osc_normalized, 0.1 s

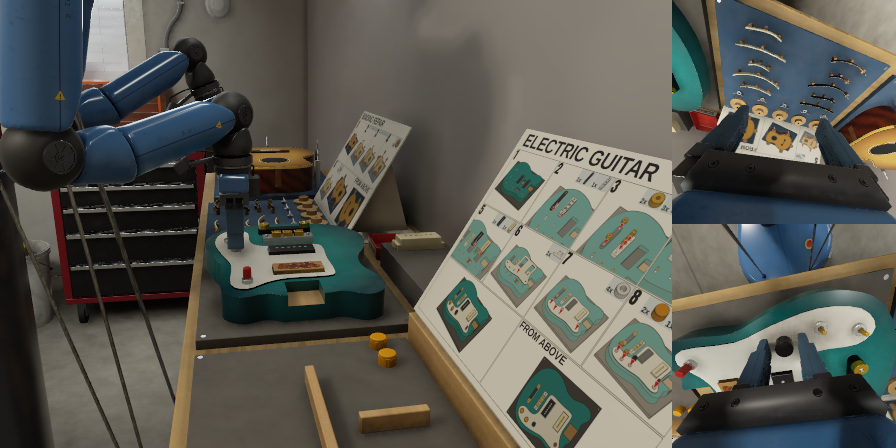R 298 -77 951, -1 0 -100, 14 99 0, 39. L 352 286 1065, 37 0 -93, 0 100 0, 94. Base. Camera 151 -1036 1260, 32 90 -28, 94 -33 1

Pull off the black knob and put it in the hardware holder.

[0.000, 0.000, 0.000, 0.000, 0.000, 0.000, 0.17, 0.000, 0.000, 0.000, 0.000, 0.000, 0.000, -1.00, 0.000, 0.000, 0.000]
